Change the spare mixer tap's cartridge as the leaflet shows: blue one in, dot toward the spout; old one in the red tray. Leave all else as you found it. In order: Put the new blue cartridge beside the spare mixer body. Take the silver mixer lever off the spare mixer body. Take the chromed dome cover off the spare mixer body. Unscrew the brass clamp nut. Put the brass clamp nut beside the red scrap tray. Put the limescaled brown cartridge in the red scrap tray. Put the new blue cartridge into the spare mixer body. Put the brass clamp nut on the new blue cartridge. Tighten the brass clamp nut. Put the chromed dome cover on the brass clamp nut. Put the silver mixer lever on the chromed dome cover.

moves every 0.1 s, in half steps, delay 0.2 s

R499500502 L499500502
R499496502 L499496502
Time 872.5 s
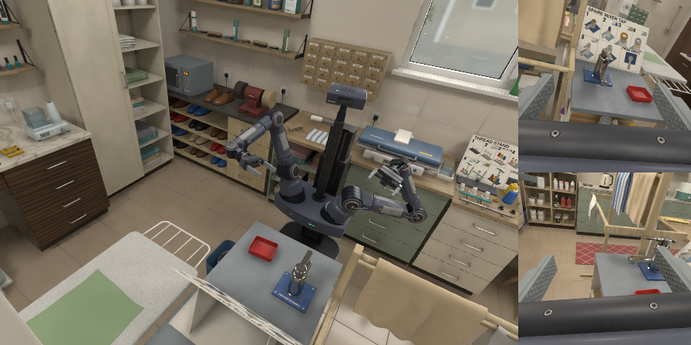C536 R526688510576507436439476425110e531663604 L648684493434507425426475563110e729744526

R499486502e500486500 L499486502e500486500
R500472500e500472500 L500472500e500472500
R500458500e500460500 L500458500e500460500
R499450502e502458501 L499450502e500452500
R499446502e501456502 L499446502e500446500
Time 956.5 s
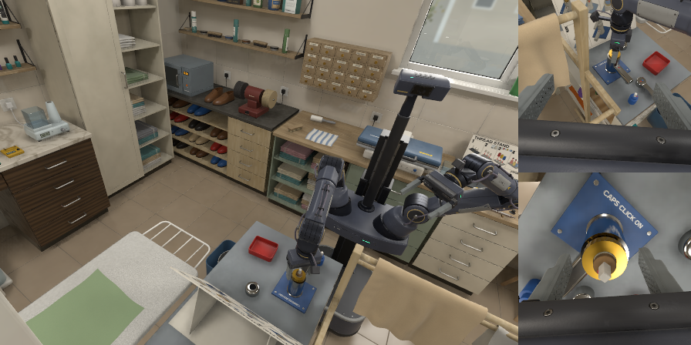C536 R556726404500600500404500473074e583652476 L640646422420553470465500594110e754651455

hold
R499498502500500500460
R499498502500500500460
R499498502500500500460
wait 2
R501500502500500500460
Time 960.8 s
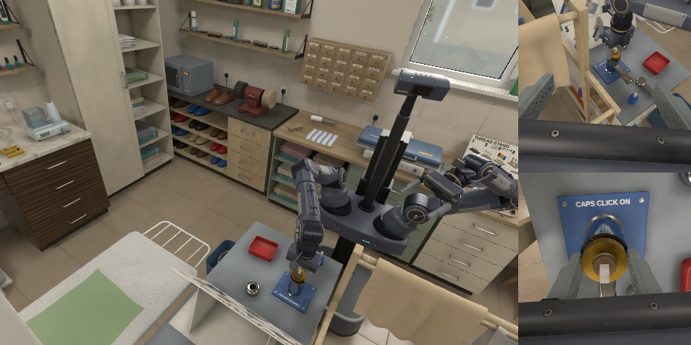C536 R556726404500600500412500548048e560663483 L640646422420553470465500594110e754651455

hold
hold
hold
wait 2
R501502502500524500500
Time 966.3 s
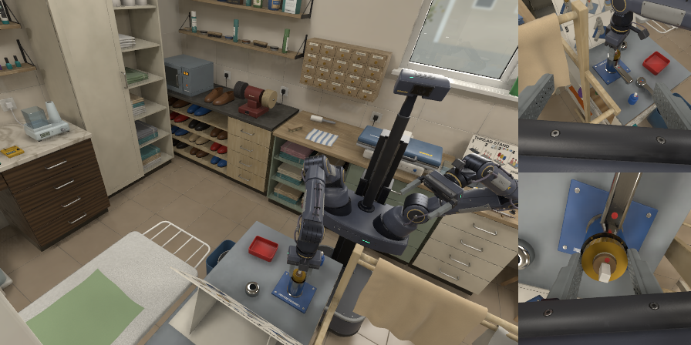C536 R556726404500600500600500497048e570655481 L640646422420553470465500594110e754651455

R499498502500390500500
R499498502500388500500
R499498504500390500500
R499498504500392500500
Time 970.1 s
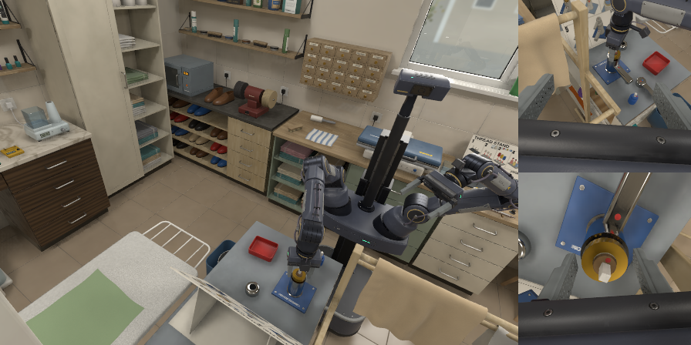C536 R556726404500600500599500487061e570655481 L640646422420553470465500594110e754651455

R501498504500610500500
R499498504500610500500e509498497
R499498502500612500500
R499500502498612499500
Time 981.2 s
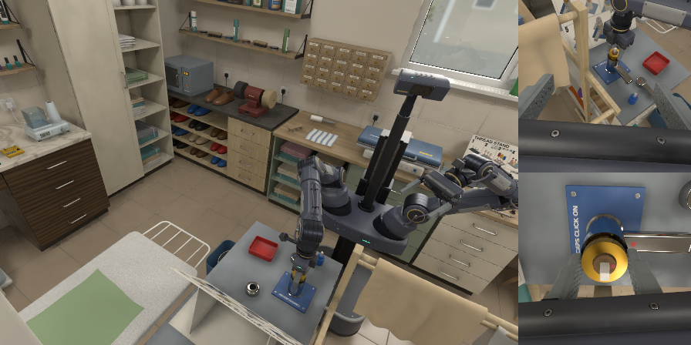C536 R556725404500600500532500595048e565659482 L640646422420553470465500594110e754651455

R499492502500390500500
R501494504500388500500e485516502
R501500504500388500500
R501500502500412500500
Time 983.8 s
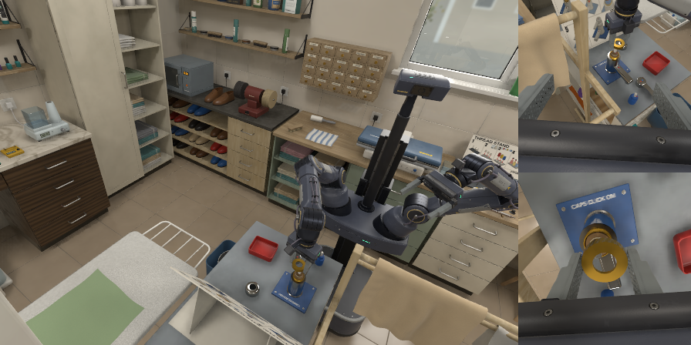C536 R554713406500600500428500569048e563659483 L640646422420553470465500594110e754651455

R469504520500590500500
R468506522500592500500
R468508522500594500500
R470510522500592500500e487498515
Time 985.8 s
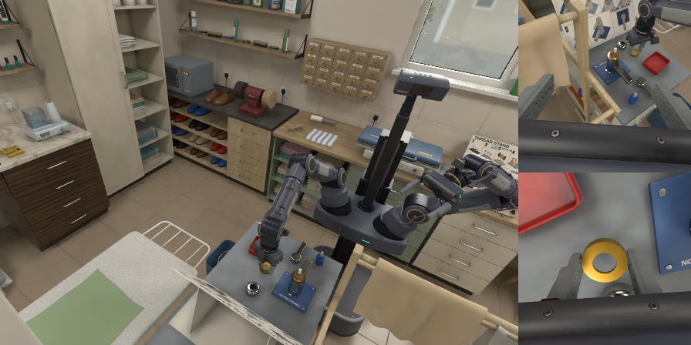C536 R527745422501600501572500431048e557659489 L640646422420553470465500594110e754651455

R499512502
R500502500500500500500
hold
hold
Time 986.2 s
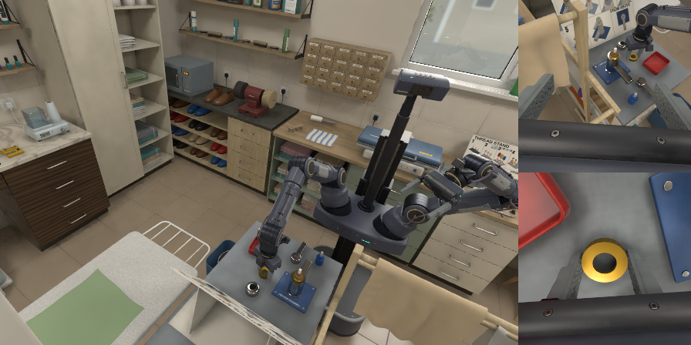C536 R527751422500600500566500425048e557661488 L640646422420553470465500594110e754651455

R501502502500500500516
hold
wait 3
R499500504
R499496504
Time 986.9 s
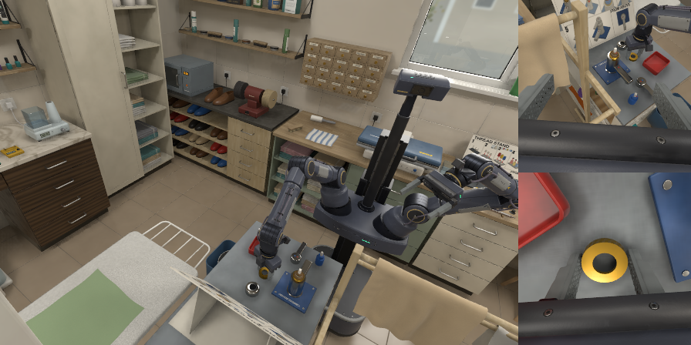C536 R528751421500600499565499424057e557661487 L640646422420553470465500594110e754651455

R499480504
R501460502498504499500
R512442495490522497500
R522438490481544492500e505462533
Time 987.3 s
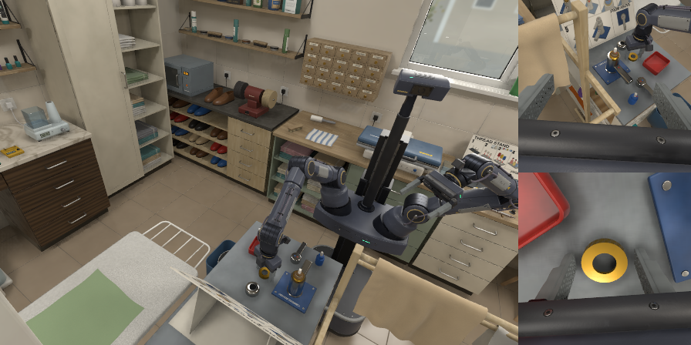C536 R528751422500600500565500424064e557660488 L640646422420553470465500594110e754651455

R532442485475566486500
R536452484472578481500
R541454481470580476500
R539456482471578472500
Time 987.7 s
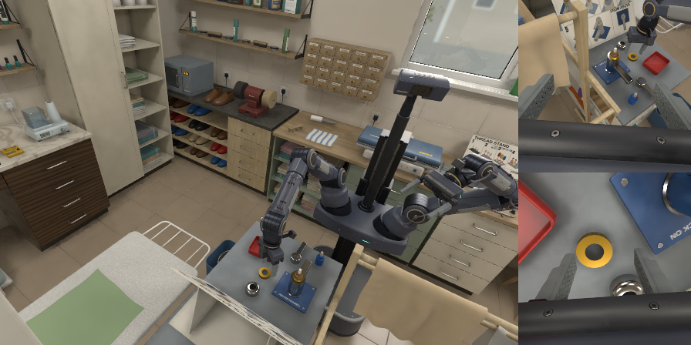C536 R530740420502600491548491413064e559653494 L640646422420553470465500594110e754651455

R539454482472580467500
R539454480472578462500
R539454482473576458500
R538454484474572455500
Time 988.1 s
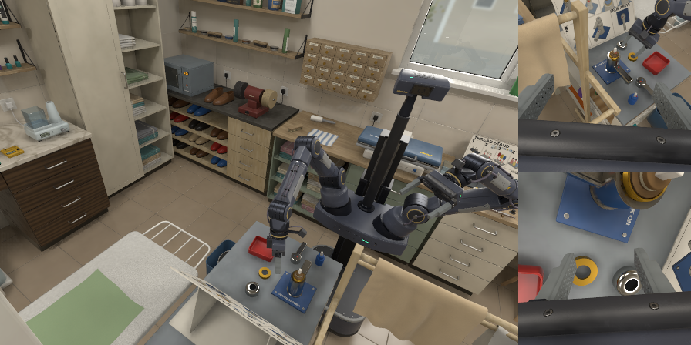C536 R538731416507594467491468406064e562643503 L640646422420553470465500594110e754651455

R539452482474570448500
R539452482474566446500
R539452482476564443500
R538452484476560443500
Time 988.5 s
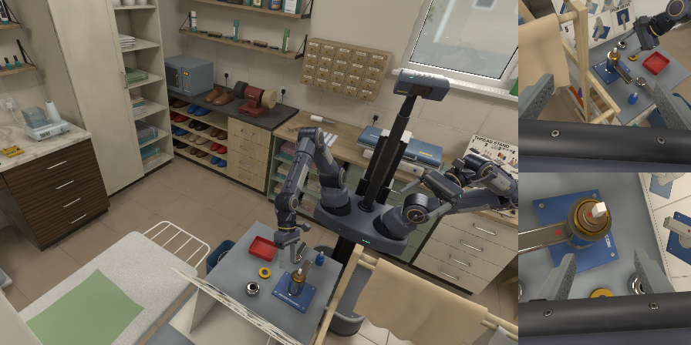C536 R547720411511581442429466438064e565637510 L640646422420553470465500594110e754651455

R529462488481546452500
R521472494486532464500
R511484497491516481500
hold
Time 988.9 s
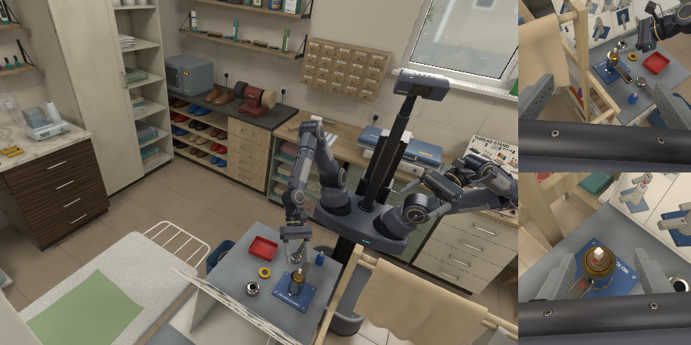C536 R554711407512565425403492478064e566634517 L640646422420553470465500594110e754651455

R500496500498500499500
hold
R499498502500500500500
hold
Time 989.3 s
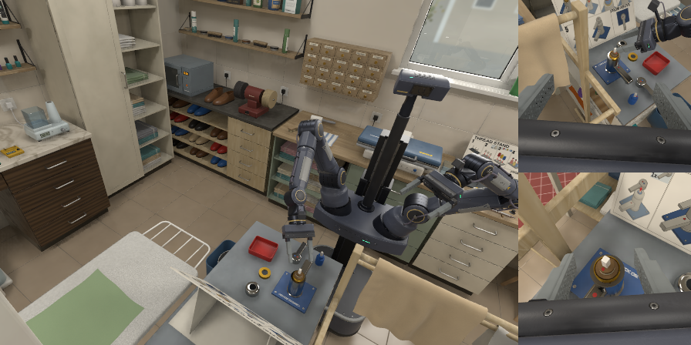C536 R556709407512561422401500486064e566634519 L640646422420553470465500594110e754651455

R501498502
R502502501
R503514497
R503530490
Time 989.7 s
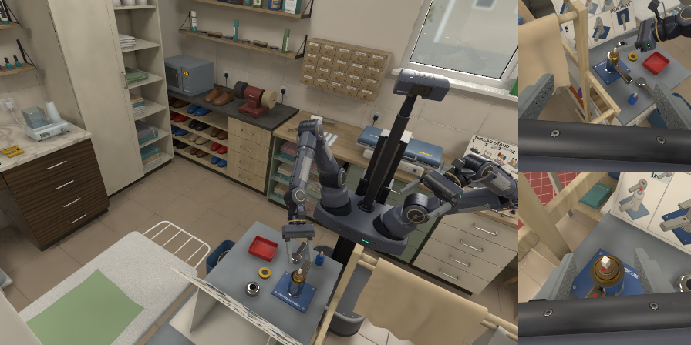C536 R556709407512561422401500486064e566634519 L640646422420553470465500594110e754651455

R504542487
R505546485
R502542486
R502532488
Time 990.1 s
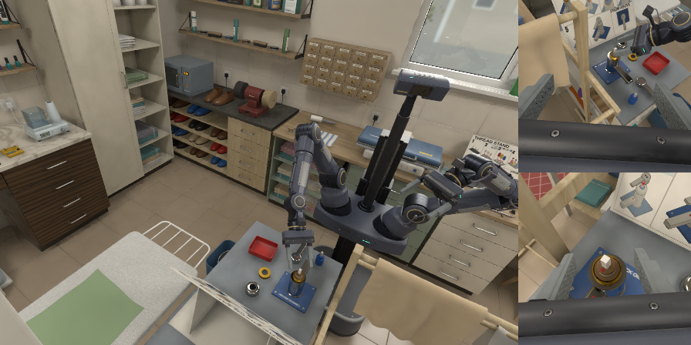C536 R556716404512561422401500486064e563637516 L640646422420553470465500594110e754651455

R502516494
hold
R501498502
hold
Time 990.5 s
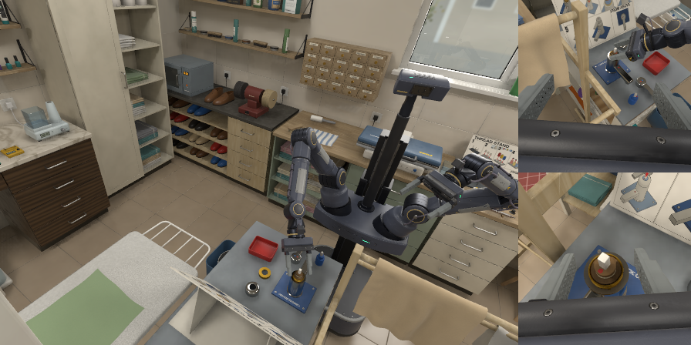C536 R557722402512561422401500486064e559641512 L640646422420553470465500594110e754651455

R499500502500500500460
R499500502500500500460
R499498502500500500460
hold
R501498502500500500460
R501498502500500500460
R501498502500500500467
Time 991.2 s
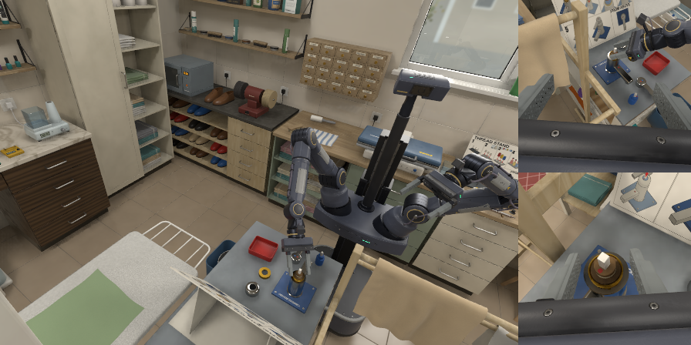C536 R557722402512561422401500486047e559642512 L640646422420553470465500594110e754651455

hold
R499496502
R499482502
R500464500
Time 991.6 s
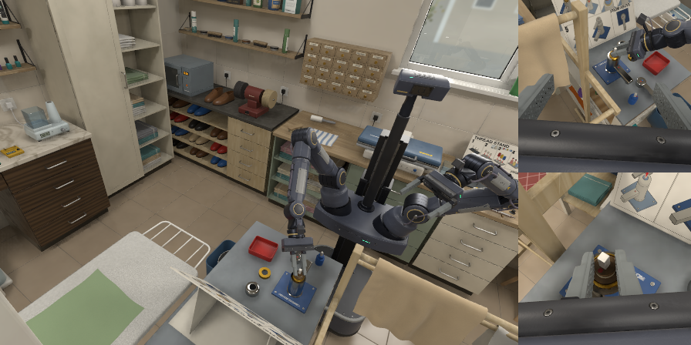C536 R557722402512561422401500486022e559641512 L640646422420553470465500594110e754651455

R499452502
R499448504
R492450514
R483458528500504500500
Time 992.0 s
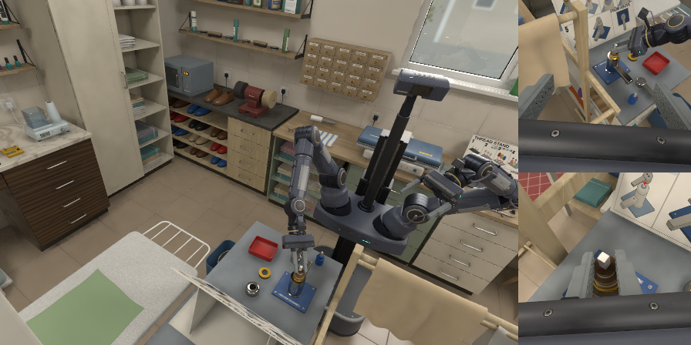C536 R557716402512561422401500485022e563638513 L640646422420553470465500594110e754651455

R466476557500508500500e501484552
R454490578500512500500
R443500592500514500500
R442504595500514500500
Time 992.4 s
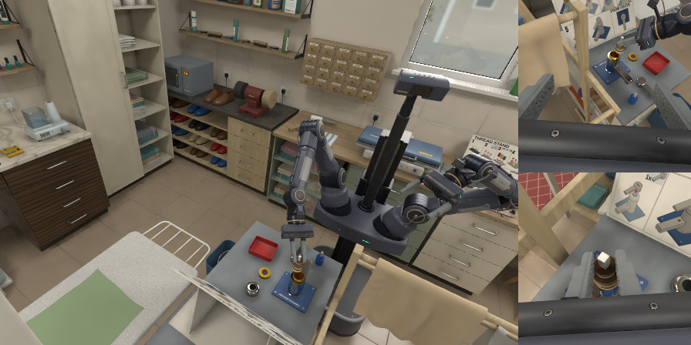C536 R553708408509561422401500488022e566634520 L640646422420553471465500594110e754651455

R444508596500514500500
R442512595500514500500
R443518592500516500500
R446526588500516500500
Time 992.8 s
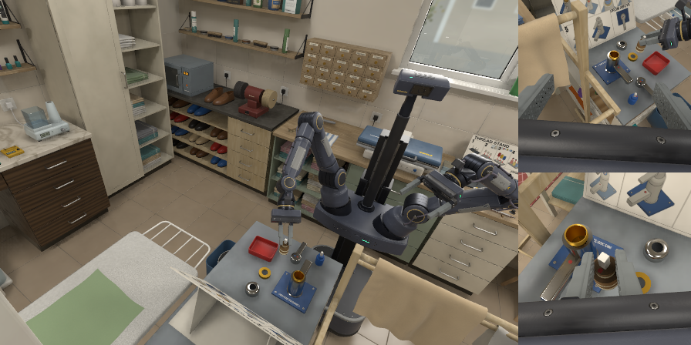C536 R543709424502561421400500497022e567631534 L640646422420553471465500594110e754651455

R450538583500516500500
R458548571500516500500
R472548546500512500500
R487540523502508501500
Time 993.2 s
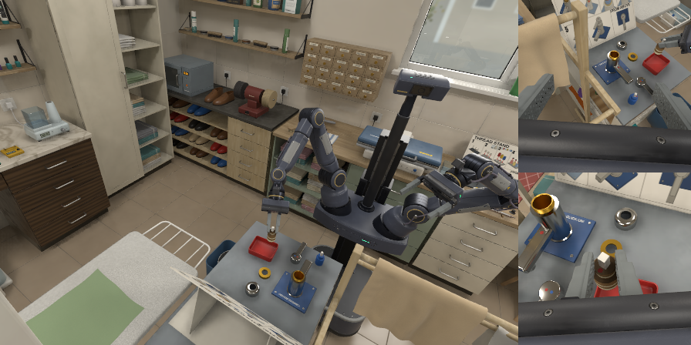C536 R530714445493561421400500510022e569630543 L640646422420553470465500594110e754651455

R497526510
hold
hold
hold
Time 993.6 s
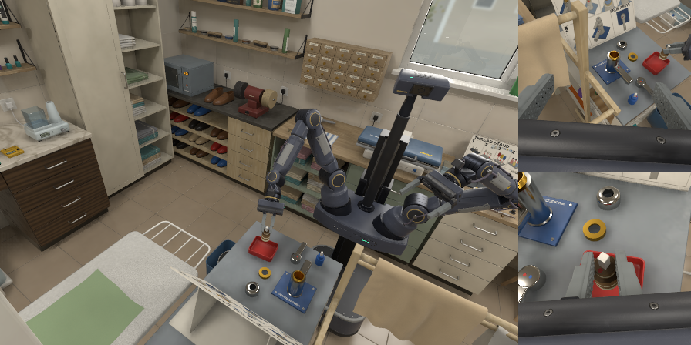C536 R526722451488562422401500516022e566632543 L640646422420553470465500594110e754651455

R499518496
R498540491498502499500
R497556489
R497556491
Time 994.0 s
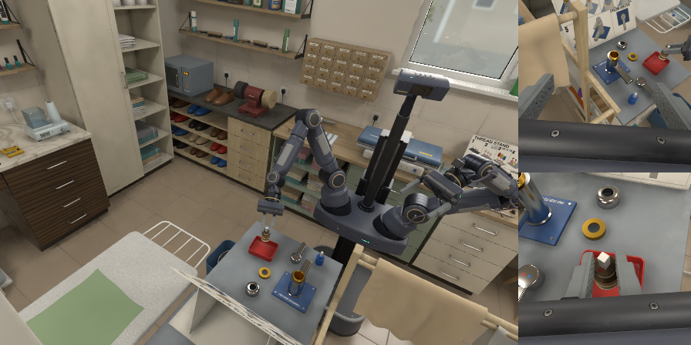C536 R526724451487562422401500516022e565633543 L640646422420553470465500594110e754651455

R499546496
R501532498
R501514502e484514504
R502504501
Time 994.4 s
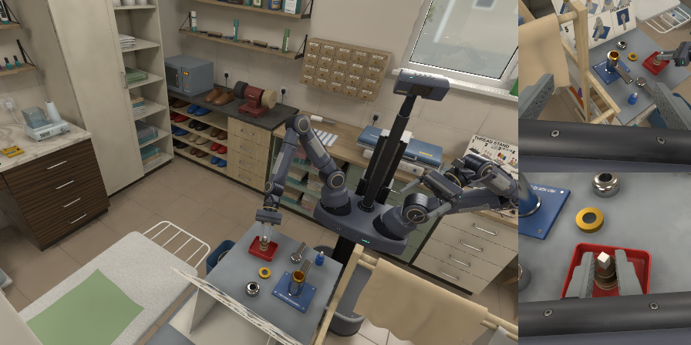C536 R526735449487561422401501517022e554640541 L640646422420553470465500594110e754651455

hold
hold
hold
R501498502
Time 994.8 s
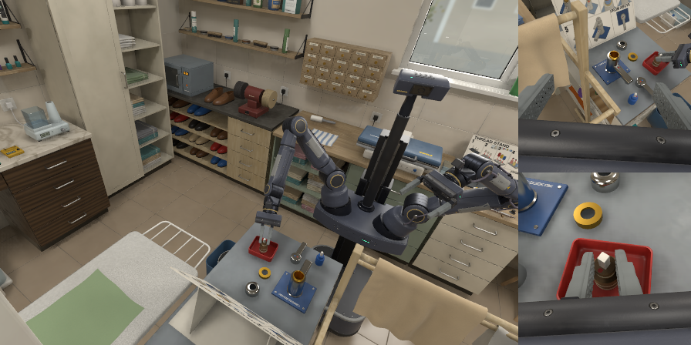C536 R526738449487561422401501517022e552642542 L640646422420553470465500594110e754651455

R501498502499500502522
hold
hold
hold
hold
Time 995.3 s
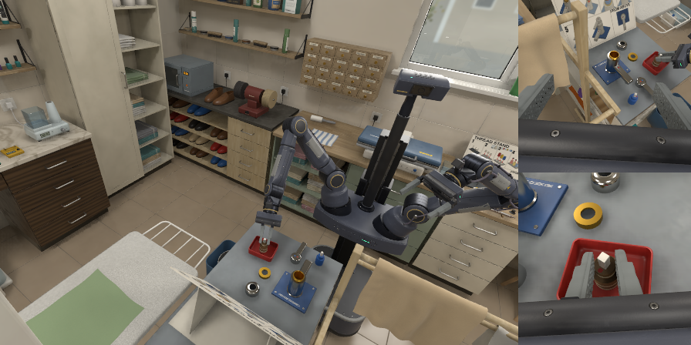C536 R526738449486561422401500517022e552642542 L640646422420553470465500594110e754651455

hold
hold
hold
R501488502
R502470507
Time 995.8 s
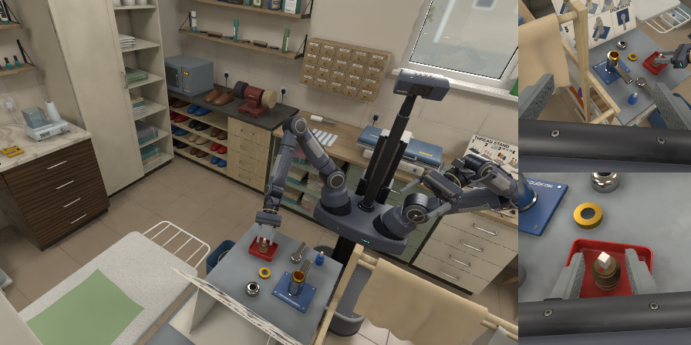C536 R526738449486561422401500517044e552642542 L640646422420553470465500594110e754651455

R503450509
R503436511
R517442499502498499500
R544458473504496499500
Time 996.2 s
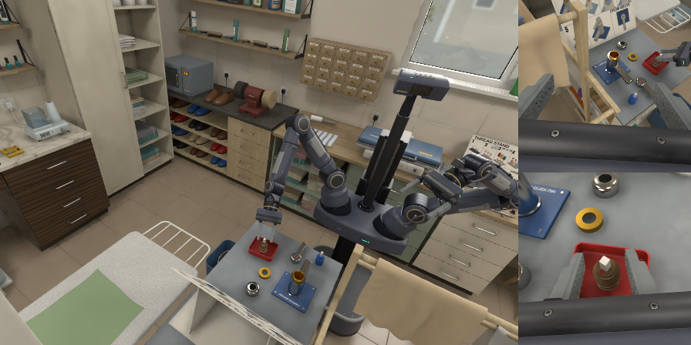C536 R526732450486561422401500517044e557639543 L640646422420553470465500594110e754651455

R566480455508496500500
R575494452513494500500
R571500457513494498500
R566502461513492498500
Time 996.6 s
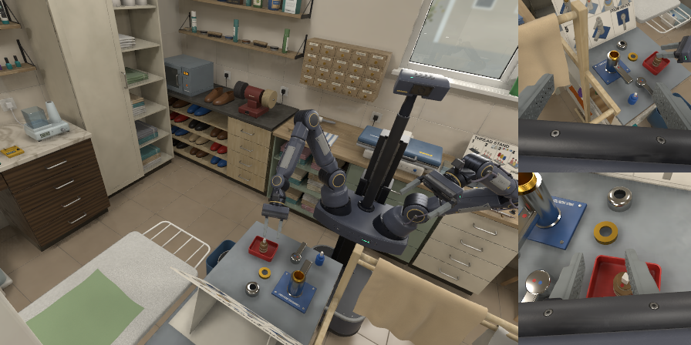C536 R533724445488564424401499515044e565633541 L640646422420553470465500594110e754651455

R561502470515492498500
R556502475515494498500
R561502479518492497500
R564504482524490497500
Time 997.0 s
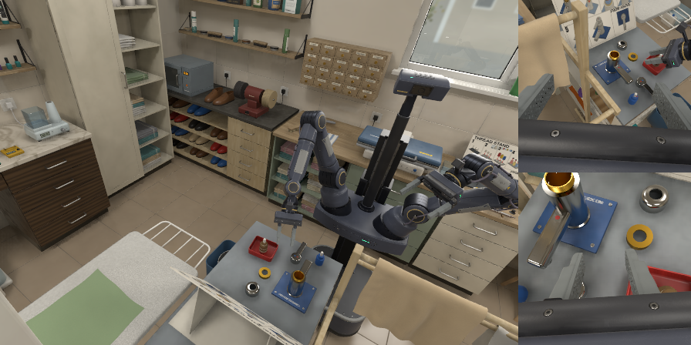C536 R545724437492570429401499510044e571629532 L640646422420553470465500594110e754651455

R567502485526490497500
R570504490530490498500
R574506497536486498500
R576506504542484500500
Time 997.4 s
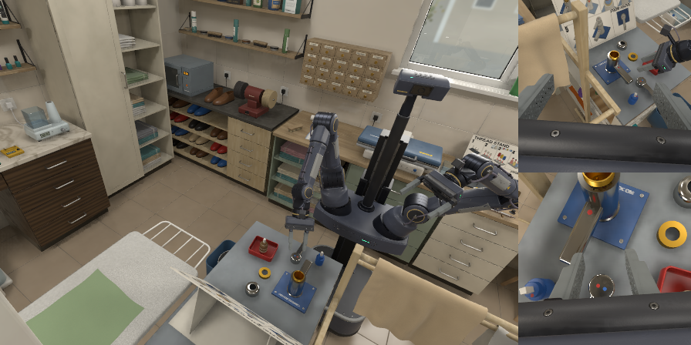C536 R559725432498581441400500503044e582626521 L640646422420553470465500594110e754651455

R571504513546486501500
R566504522547486504500
R558504528544486505500e543508461
R550502530540488506500
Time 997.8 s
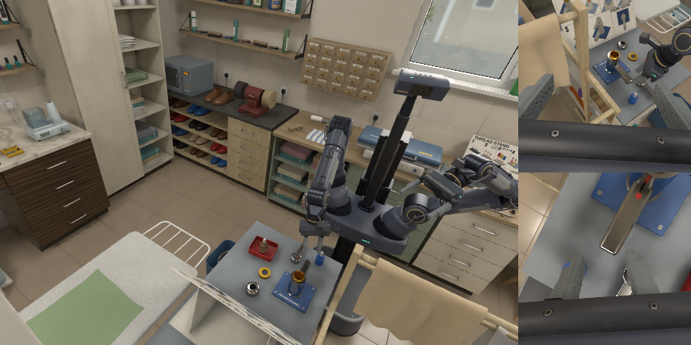C536 R573726432503593463400501494044e595625511 L640646422420553470465500594110e754651455

R536500525532490505500
R523500520522492504500
R509500511510496503500
R503500505
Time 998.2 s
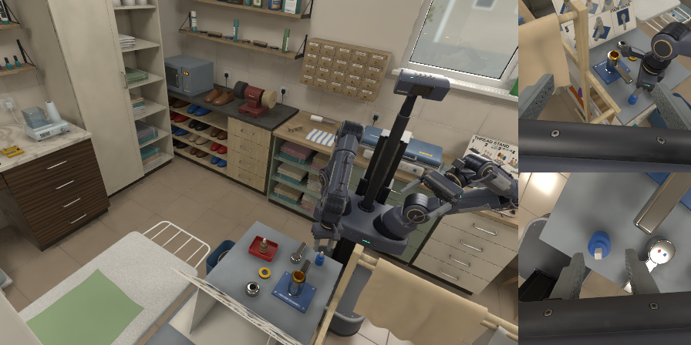C536 R585727437501600495401500485044e604627504 L640646422420553470465500594110e754651455

R499500502500500500500
hold
R499500502500490500500
R499500504500470500500
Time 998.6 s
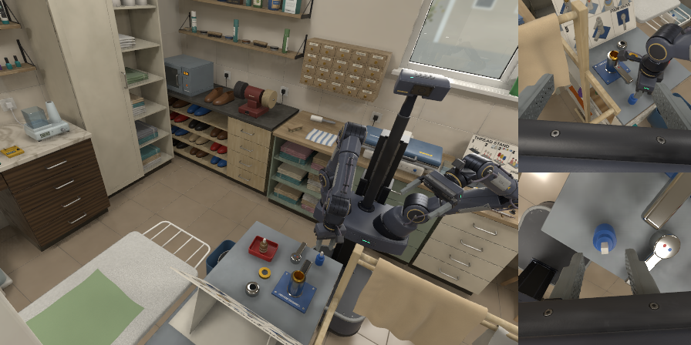C536 R586727439500600500401500483044e605627503 L640646422420553470465500594110e754651455

R499502504500448500500
R499500504500428500500
R499500504500418500500
R499500504500412500500
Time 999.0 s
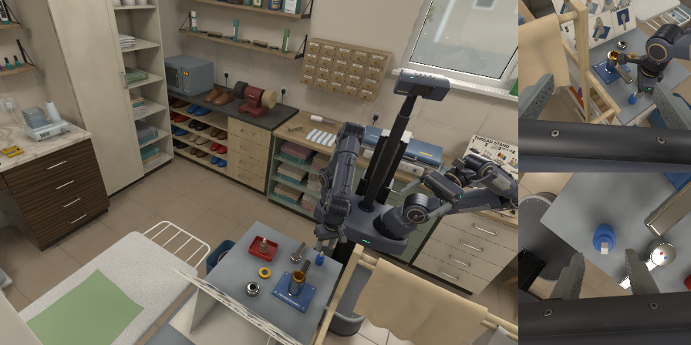C536 R586727439500600500405500470044e603627503 L640646422420553470465500594110e754651455

R501502502500412500500
R501502502500410500500
R499502502500410500500
R499504504501410498500
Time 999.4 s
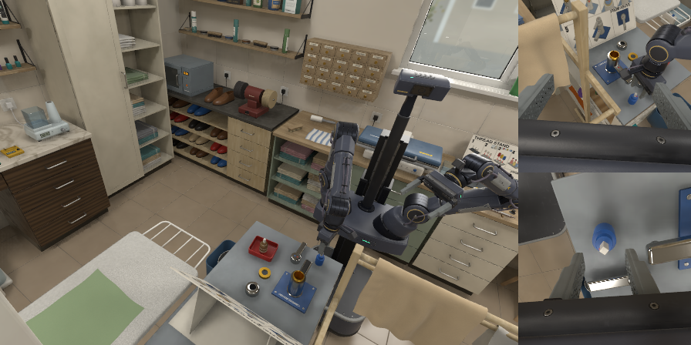C536 R586728439500600500444500417044e598627504 L640646422420553470465500594110e754651455

R499512504501422498500
R499526504500440500500
R499538502500464500500
R502540501500484500500
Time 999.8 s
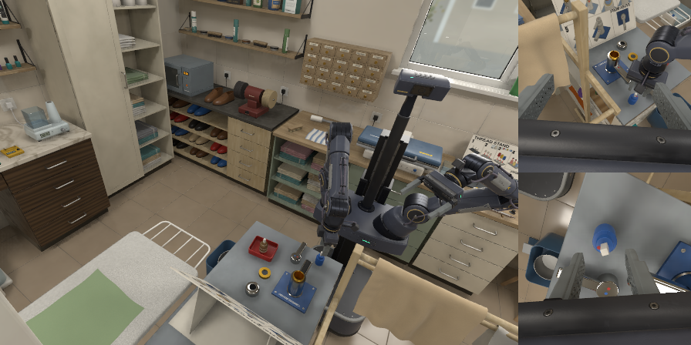C536 R586729439500600500502500400044e592628505 L640646422420553470465500594110e754651455

R499532502
R499514502
hold
hold
